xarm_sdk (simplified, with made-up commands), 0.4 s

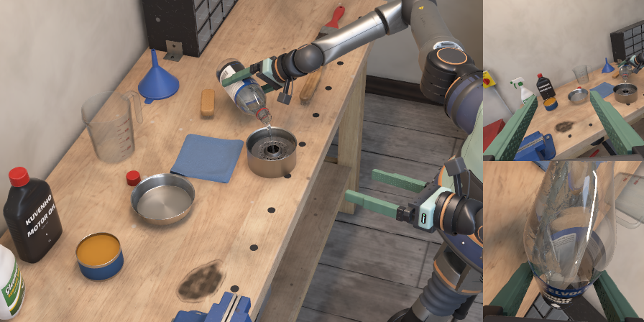R 344 -673 94, 59 -57 -57, 67 -5 74, 70. L 395 13 372, 49 -86 -14, -86 -45 -23, 80. Camera 947 827 1339, -27 -68 -68, -91 41 -5
right.set_servo_cartesian([344.1, -673.2, 93.8, 127.5, 20.3, 61.1])
right.set_gripper_position(746)
left.set_servo_cartesian([395.3, 12.6, 372.1, -121.5, -74.2, -119.9])
left.set_gripper_position(850)

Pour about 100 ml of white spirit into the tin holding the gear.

right.set_servo_cartesian([345.2, -672.9, 96.5, 128.0, 21.4, 61.8])
right.set_gripper_position(724)
left.set_servo_cartesian([395.1, 13.0, 372.2, -121.4, -74.2, -119.9])
